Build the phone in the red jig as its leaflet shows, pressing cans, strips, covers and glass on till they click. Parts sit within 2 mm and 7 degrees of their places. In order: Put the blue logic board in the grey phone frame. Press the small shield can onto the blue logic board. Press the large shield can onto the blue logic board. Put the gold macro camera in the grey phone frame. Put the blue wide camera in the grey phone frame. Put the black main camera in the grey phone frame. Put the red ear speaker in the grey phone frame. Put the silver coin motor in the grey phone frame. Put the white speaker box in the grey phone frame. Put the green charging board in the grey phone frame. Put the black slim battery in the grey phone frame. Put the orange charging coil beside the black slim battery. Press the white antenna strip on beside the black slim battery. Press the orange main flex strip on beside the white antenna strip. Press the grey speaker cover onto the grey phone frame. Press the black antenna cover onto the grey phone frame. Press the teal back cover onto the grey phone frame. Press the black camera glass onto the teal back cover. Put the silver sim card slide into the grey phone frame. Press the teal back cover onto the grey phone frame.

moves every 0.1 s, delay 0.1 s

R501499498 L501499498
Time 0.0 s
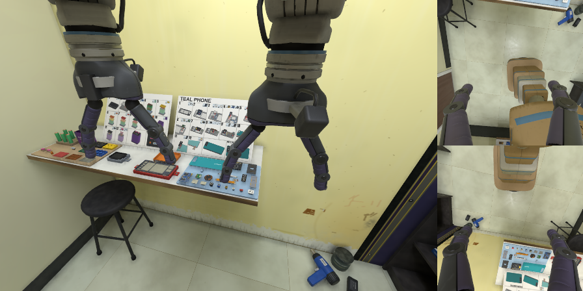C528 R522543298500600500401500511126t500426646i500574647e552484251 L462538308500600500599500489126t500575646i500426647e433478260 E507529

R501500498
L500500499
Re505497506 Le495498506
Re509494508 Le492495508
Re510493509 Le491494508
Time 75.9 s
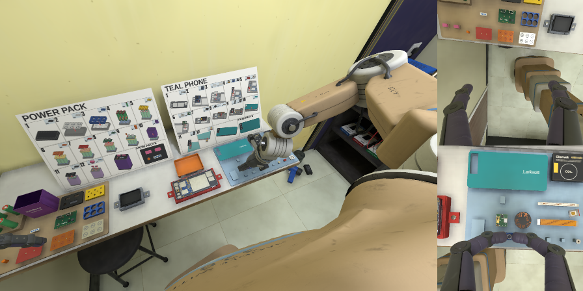C549 R529641339486594531592500539006t500488630i500510631e586544331 L395593254500600500586500551126t500575646i500426647e377501207 E470550

R445495484
R445497483
R445498484
R445499484
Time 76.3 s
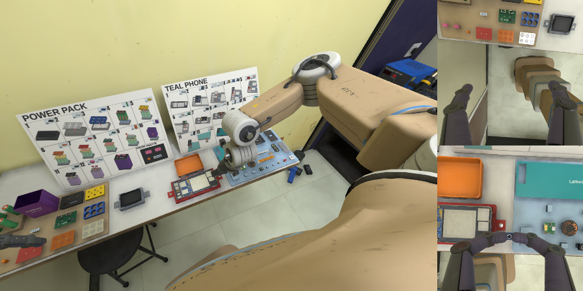C549 R504640332487594531592500539006t500488630i500510631e556546335 L395593254500600500586500551126t500575646i500426647e378501207 E470550

R446500484
R446501484
R446501484
R451503485
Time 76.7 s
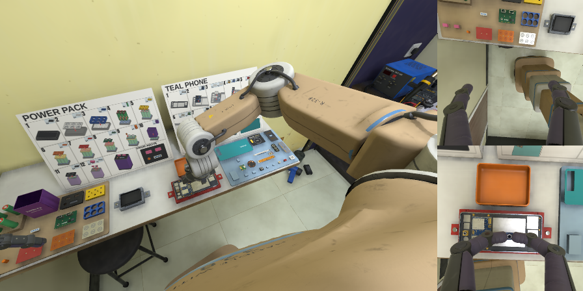C549 R480641325487594531592500539006t500488630i500510631e531549328 L395593254500600500586500551126t500575646i500426647e378501207 E470550

R456504487
R468505491
R482506495
R493504498
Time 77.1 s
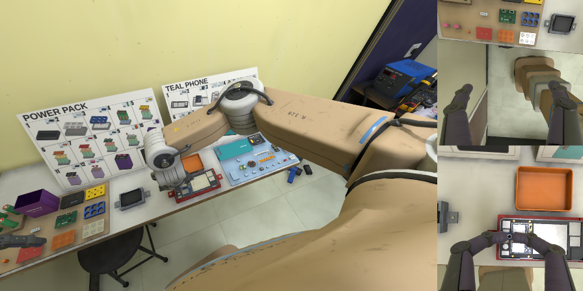C549 R463643320488594531592499538006t500488630i500510631e515552318 L396593254500600500586500551126t500575646i500426647e378501207 E470550

hold
hold
hold
hold
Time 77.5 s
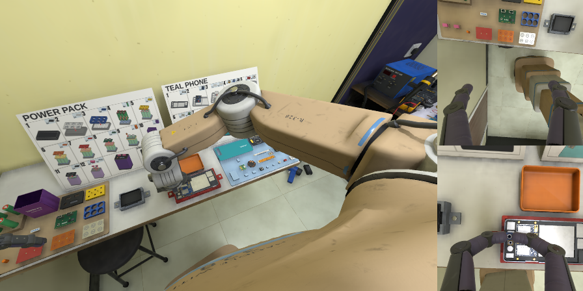C549 R461644320487594531592500539006t500488630i500510631e514553316 L396593254500600500586500551126t500575646i500426647e378501207 E470550

hold
R503499500
hold
R503499500
hold
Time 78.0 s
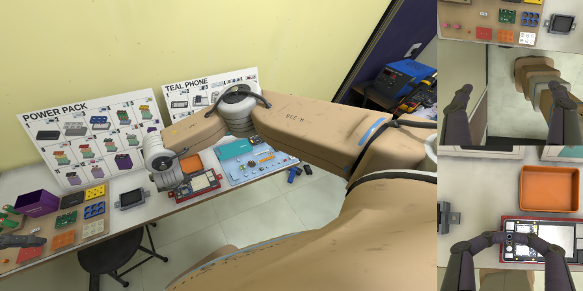C549 R462644320487594531592500539006t500488630i500510631e514553316 L396593254500600500586500551126t500575646i500426647e378501207 E470550

hold
hold
R501500500
R501502500500501501500
R501503499
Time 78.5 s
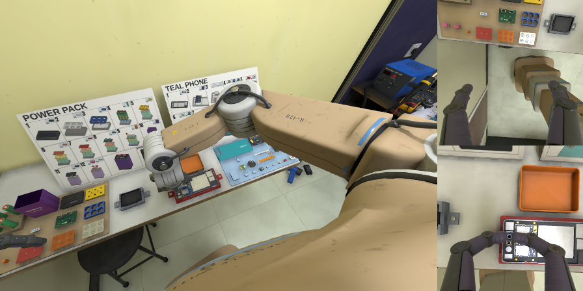C549 R462645320487594531592500539006t500488630i500510631e514553316 L396593254500600500586500551126t500575646i500426647e378501207 E470550

R502503500
hold
hold
hold
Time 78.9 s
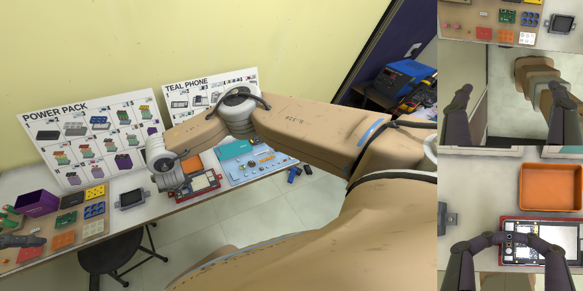C549 R462646320486594532593501538006t500488630i500510631e514554316 L396593254500600500586500551126t500575646i500426647e378501207 E470550

R501499499
hold
hold
hold
R501498499500501500500
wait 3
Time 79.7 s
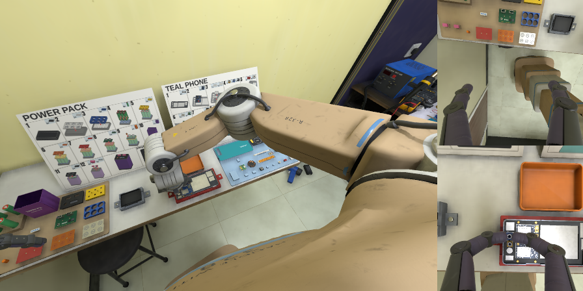C549 R462646320487594532593501537006t500488630i500510631e514554316 L396593254500600500586500551126t500575646i500426647e378501207 E470550

R502499500500499500500
hold
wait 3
Rt500501499i500498499
Rt500501500i500499500
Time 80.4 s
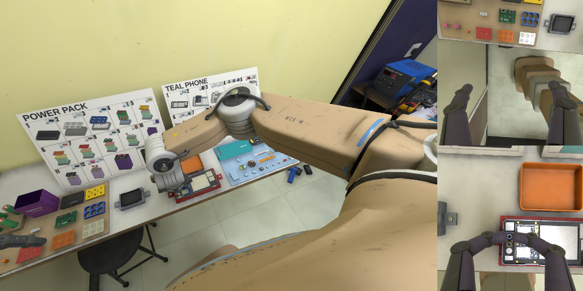C549 R462646320487594532593500538006t500488630i500510631e514554316 L396593254500600500586500551126t500575646i500426647e378501207 E470550

Rt500498500i500502500
Rt500496500i500504500
Rt500497500i500505500
Rt500499500i500503500
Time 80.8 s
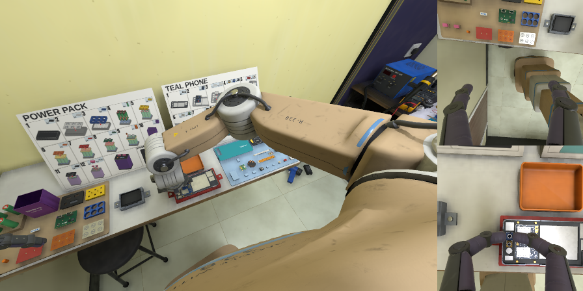C549 R462646320487594531593500538011t500485630i500512631e514554316 L396593254500600500586500551126t500575646i500426647e378501207 E470550

hold
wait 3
R502493499t500501500i500499500
R503487500
R509486502
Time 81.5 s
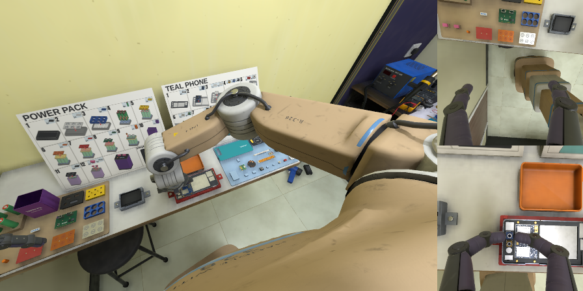C549 R462645320486594531592501538013t500485630i500514631e514553316 L396593254500600500586500551126t500575646i500426647e378501207 E470550

R519488504
R536490509e525490521
R551492513t500499500i500501500
R559493514
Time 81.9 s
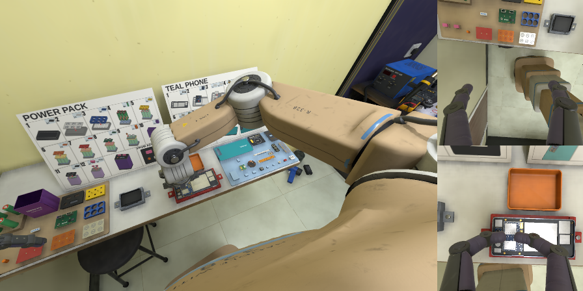C549 R470641323486594532592501538011t500486630i500513631e521549323 L396593254500600500586500551126t500575646i500426647e378501207 E470550

R560495515500500499500
R561496515
R561497515
R561499515
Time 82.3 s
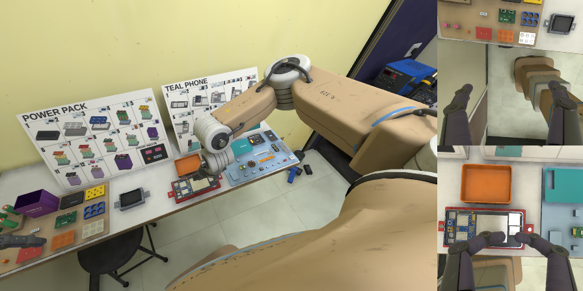C549 R495638329486594532592501538013t500485630i500514631e543546333 L395593254500600500586500551126t500575646i500426647e378501207 E470550

R561500515
R561501515
R559502514500499500500
R556504513
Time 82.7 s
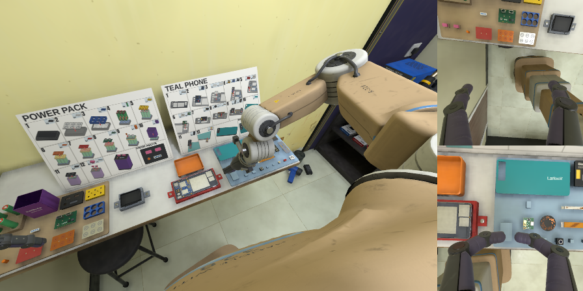C549 R521639336487594532592500538013t500485630i500514631e573545334 L395593254500600500586500551126t500575646i500426647e378501207 E470550

R550506512e556495477
R536507509
R521507505
R510504502
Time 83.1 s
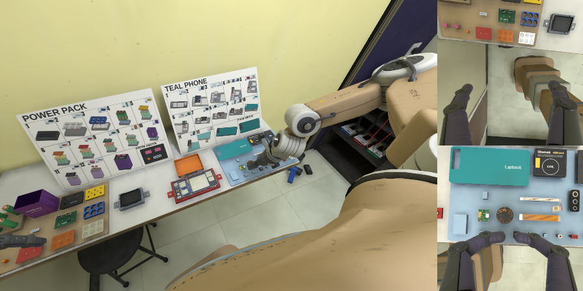C549 R542642342486594532592500539013t500485630i500514631e597544326 L395593254500600500586500551126t500575646i500426647e377501207 E470550

hold
hold
hold
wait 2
R499499498
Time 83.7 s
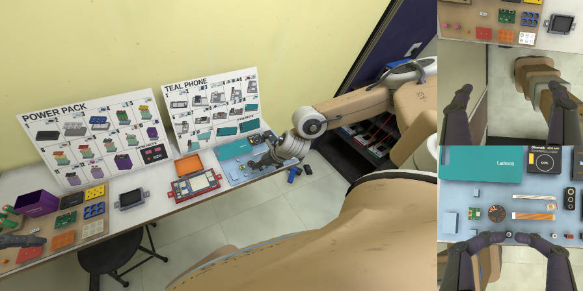C549 R545643342486594532592500539013t500485630i500514631e600544324 L395593254500600500586500551126t500575646i500426647e377501207 E470550

R498499497
hold
hold
hold
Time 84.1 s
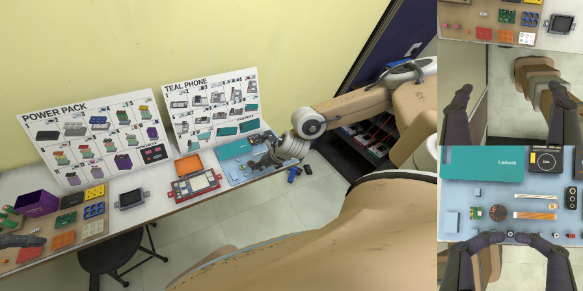C549 R544643342486594532592500539013t500485630i500514631e600544324 L395593254500600500586500551126t500575646i500426647e377501207 E470550

R501504500500500499500
R501509500
R500509500
R500506499
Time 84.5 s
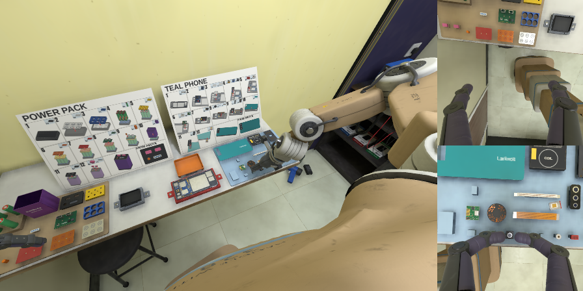C549 R544646342487594531592500539013t500485630i500514631e599545325 L395593254500600500586500551126t500575646i500426647e377501207 E470550

R500502499
hold
hold
Rt500505500i500494500
hold
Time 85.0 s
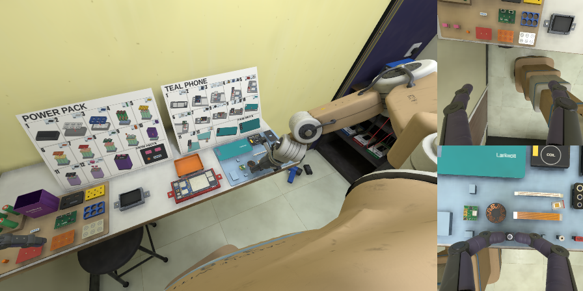C549 R544647342487594532592500539013t500485630i500514631e598546325 L395593254500600500586500551126t500575646i500426647e377501207 E470550

Rt500505500i500494500
Rt500500499i500497498
Rt500501498i500495497
Ri500496496
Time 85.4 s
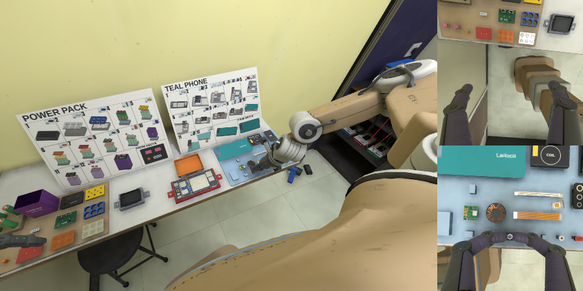C549 R544647342487594532592500539008t500487631i500511632e598546325 L395593254500600500586500551126t500575646i500426647e377501207 E470550

Rt500504498i500495497
Ri500496498
hold
hold
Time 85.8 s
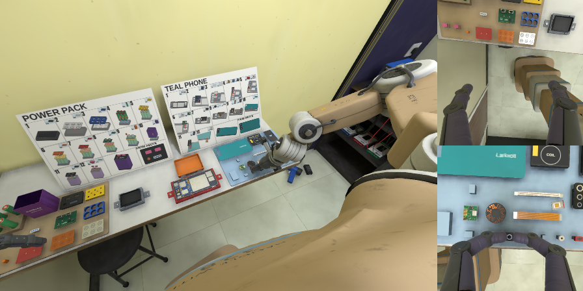C549 R544647342487594532592500539008t500487631i500511631e598546325 L395593254500600500586500551126t500575646i500426647e377501207 E470550

R500494499
R499489498
R492488497
R482489496
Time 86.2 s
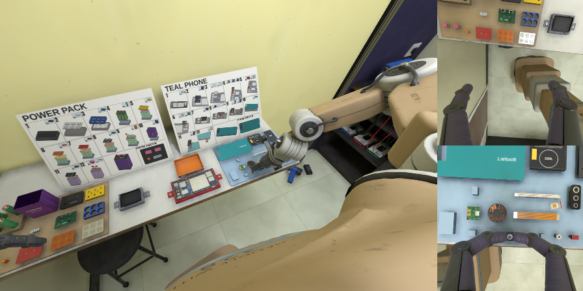C549 R544645342487594532592500539008t500487631i500511632e599545325 L395593254500600500586500551126t500575646i500426647e377501207 E470550

R465490492
R450491488
R441492487
R439494486e424502515
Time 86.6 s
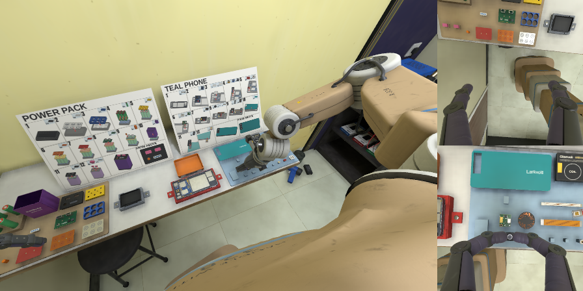C549 R527641338487594531592500539008t500487630i500511632e584546332 L395593254500600500586500551126t500575646i500426647e377501207 E470550

R440495486e425501506
R440496486e430502498
R440498486
R441500486
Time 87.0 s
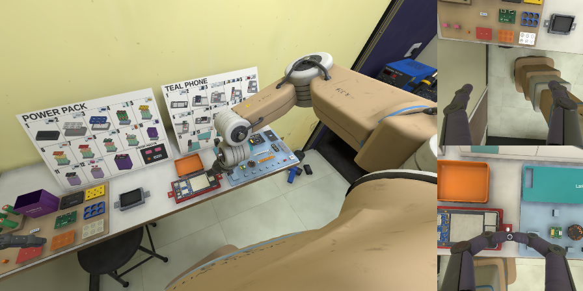C549 R500640333487594532592499539008t500487630i500511632e552547335 L395593254500600500586500551126t500575646i500426647e378501207 E470550

R440501486
R441501486
R445503487
R451505488
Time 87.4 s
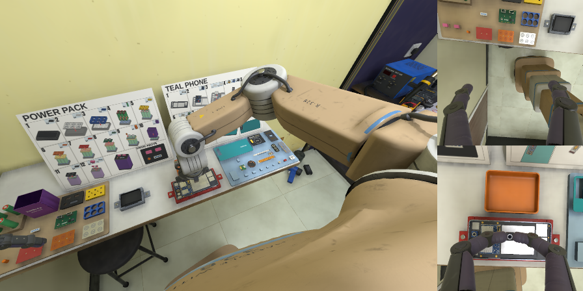C549 R474641327488594531592499539008t500487630i500511632e527549326 L396593254500600500586500551126t500575646i500426647e378501207 E470550

R465506492501500502500
R480507495
R492505498
hold
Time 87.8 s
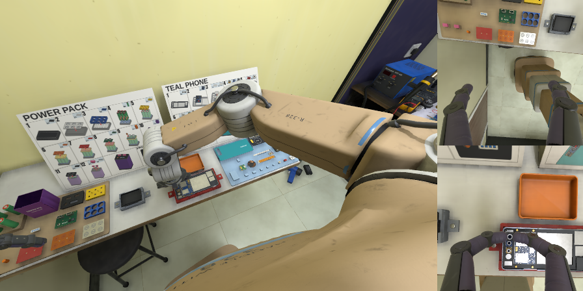C549 R460644324487594532592500538008t500487630i500512632e514552316 L396593254500600500586500551126t500575646i500426647e378501207 E470550

hold
hold
hold
R502498500
R503498501
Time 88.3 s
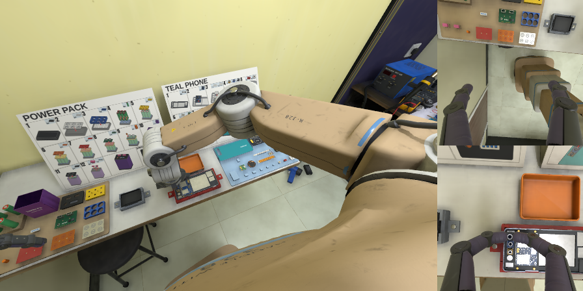C549 R460645324487594532592500539008t500487630i500512632e514553316 L396593254500600500586500551126t500575646i500426647e378501207 E470550

R503499501
hold
hold
hold
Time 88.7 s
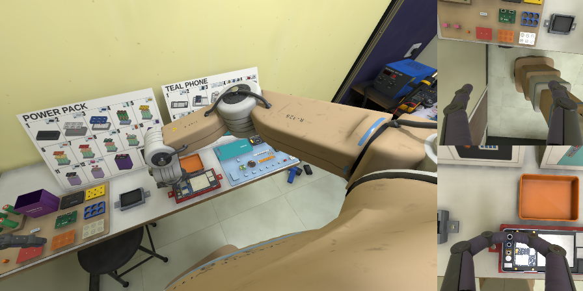C549 R460645324487594532592500539008t500487630i500512632e514553316 L396593254500600500586500551126t500575646i500426647e378501207 E470550

R501500499500501500500
R501502499
R501502499500502500500
R502502500500502500500
R502501500
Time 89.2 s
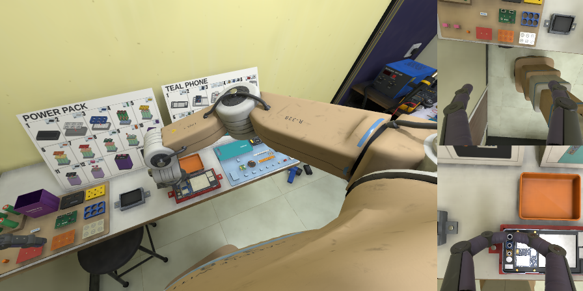C549 R460646324487594532593500537008t500487630i500512632e513553315 L396593254500600500586500551126t500575646i500426647e378501207 E470550

hold
hold
R501498499500501500500
hold
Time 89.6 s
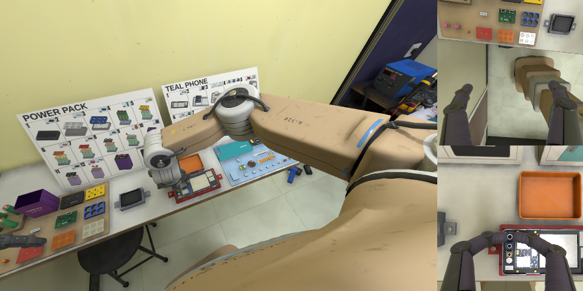C549 R460646324488594532593500536008t500487630i500512632e513554315 L396593254500600500586500551126t500575646i500426647e378501207 E470550

R501499499500501500500
hold
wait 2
Rt500501499i500497498
Rt500500499i500499500
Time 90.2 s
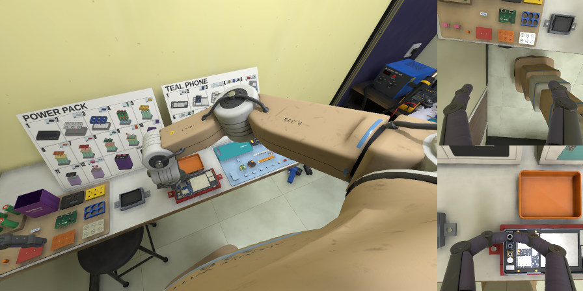C549 R460646324488594532594500535008t500487630i500512632e513554314 L396593254500600500586500551126t500575646i500426647e378501207 E470550

Rt500498500i500502500
Rt500496500i500505500
Rt500497500
hold
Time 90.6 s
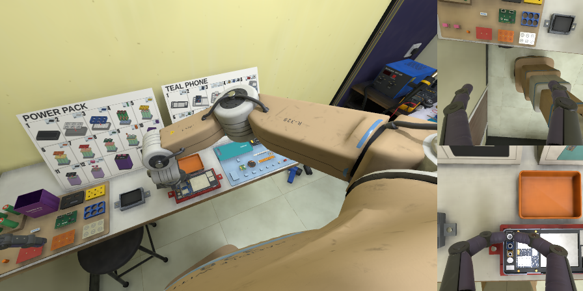C549 R460646324488594532594500535013t500485630i500514632e513554314 L396593254500600500586500551126t500575646i500426647e378501207 E470550

hold
Ri500500499
hold
Ri500499499
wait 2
R502487500
R503477500500500499500t500494500i500506500
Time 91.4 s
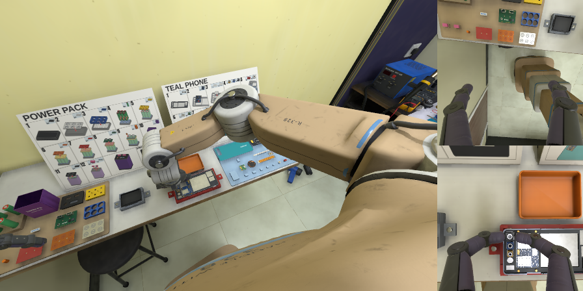C549 R460646324489594532594500535015t500484630i500515631e513554314 L396593254500600500586500551126t500575646i500426647e378501207 E470550

R510481502496500492500t500483502i500518502
R518490503493501485500t500481509i500525515e486487490
R520493504492501483500t500476515i500527516e481488484
R519493504493501485500
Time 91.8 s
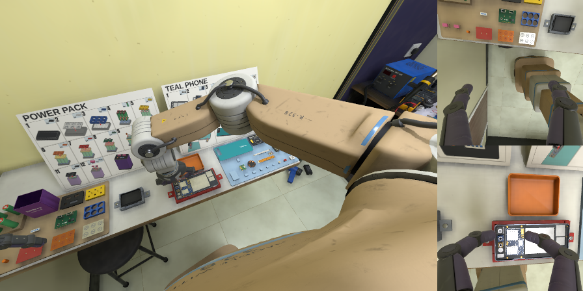C549 R465640325503597526593488535053t500466637i500536640e510548314 L396593254500600500586500551126t500575646i500426647e378501207 E470550

R512494502496501491500i500508503
hold
hold
R502499499500500500500t500498500
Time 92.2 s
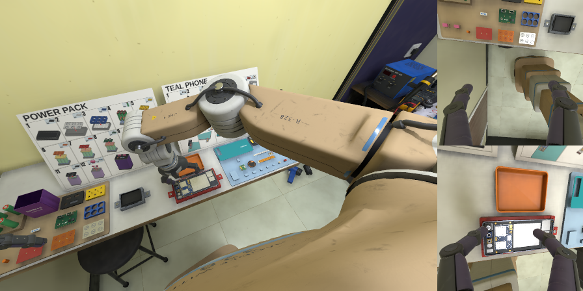C549 R469638326514597521592480535079t500453646i500548647e506546310 L396593254500600500586500551126t500575646i500426647e378501207 E470550

hold
R502502499
R503504499499500500500
R503504499
R502503499
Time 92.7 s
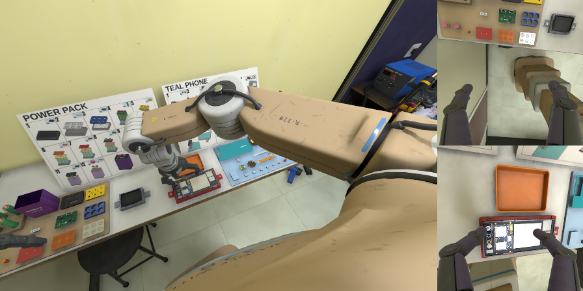C549 R469639326514597520591480535080t500451646i500548647e506547310 L396593254500600500586500551126t500575646i500426647e378501207 E470550

R502500500
hold
R504499500
R504499500
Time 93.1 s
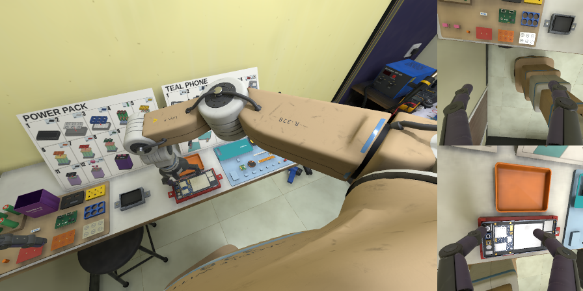C549 R469640326514597520591480535080t500451646i500548647e506548310 L396593254500600500586500551126t500575646i500426647e378501207 E470550

hold
R503498500t500501500
R503495500
R502492500
